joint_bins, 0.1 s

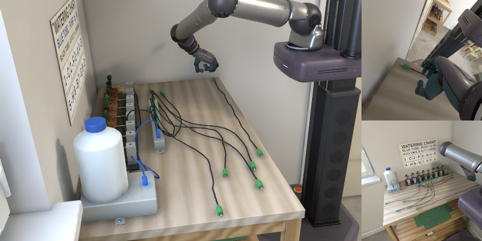R joints -14 74 -62 90 -146 -76 -44, 389 -251 922, -1 -20 -98, -99 10 -1, 11, tips 18 29 106, 17 66 108, 6 43 74, -10 40 66, -21 39 59. Torso joints 772. Base. Camera 682 1354 1493, -9 -89 -44, -99 13 -5

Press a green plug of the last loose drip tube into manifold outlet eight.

127 132 128 133 130 139 127 29 128 128 128 128 128 128 128 128 128 128 128 128 128 128 128 128 128 128 128
